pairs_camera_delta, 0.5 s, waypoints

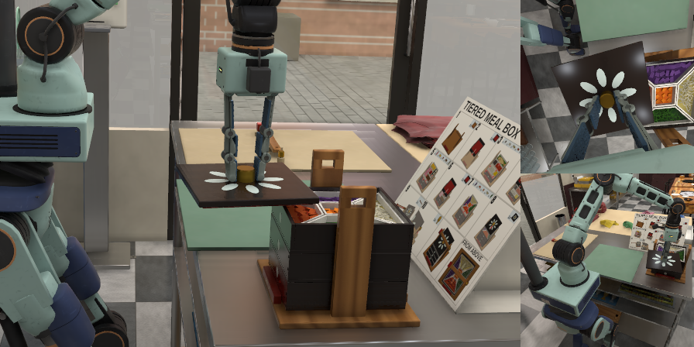R -23 -12 1358, -6 95 30, 96 -3 29, 31. Base. Camera 578, 5 -96 -28

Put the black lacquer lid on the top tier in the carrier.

position x=+10 y=+14 z=-29 rotation rx=-0.6 ry=+2.2 rz=+0.1 grip=-13 | base forward=+0 left=+0 turn_left=+0.0
